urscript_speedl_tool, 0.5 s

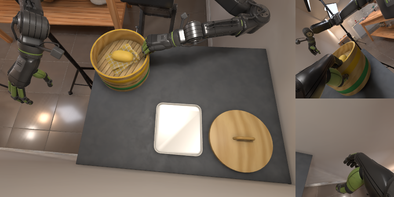R -402 502 204, -13 97 -21, -53 -25 -81, 70, tips 15 4 124, 21 89 125, 4 89 125, -12 90 121, -27 91 109. L -26 627 450, -41 91 -1, 91 41 -6, 0, tips 15 -40 123, 21 -57 124, 4 -51 126, -12 -53 121, -26 -59 108. Base. Camera 742, -4 94 33, 100 4 0

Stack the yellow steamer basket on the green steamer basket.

speedl(in_tool([0.000, -0.001, -0.001, 0.00, 0.00, 0.00]), a=5) # right
rq_move(70) # right
set_thumb([0.000, 0.000, 0.000]) # right
set_index([0.000, 0.000, 0.000]) # right
set_middle([0.000, 0.000, 0.000]) # right
set_ring([0.000, 0.000, 0.000]) # right
set_little([0.000, 0.000, 0.000]) # right
speedl(in_tool([0.000, 0.000, 0.001, -0.02, 0.00, 0.00]), a=5) # left
rq_move(215) # left
set_thumb([0.004, 0.077, 0.028]) # left
set_index([0.001, -0.055, 0.015]) # left
set_middle([-0.008, -0.047, 0.013]) # left
set_ring([-0.001, -0.024, 0.005]) # left
set_little([-0.001, -0.015, 0.001]) # left
set_base([0.000, 0.000, 0.000])
